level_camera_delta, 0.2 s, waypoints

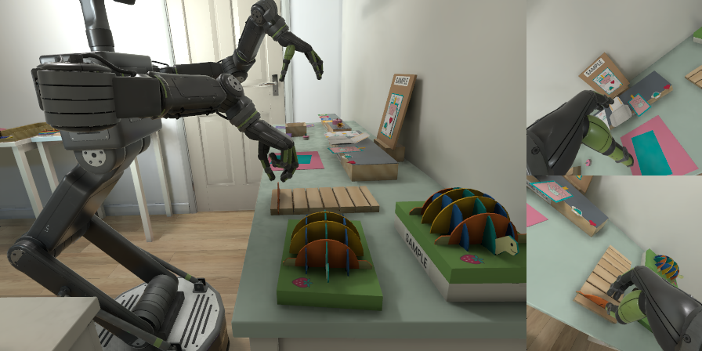R 19 237 682, -1 100 0, 100 1 -7, 11, tips 15 34 124, 23 60 126, 6 60 125, -10 40 66, -21 39 59. L 117 26 1013, 0 100 0, -100 0 7, 96, tips 15 12 123, 21 -106 124, 4 -106 125, -13 -107 122, -28 -104 102. Camera 312, -2 33 95, 100 7 0

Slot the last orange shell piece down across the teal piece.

R500515500500500500499t501500500i500501500m500500500r500500500l500500500 L500500500
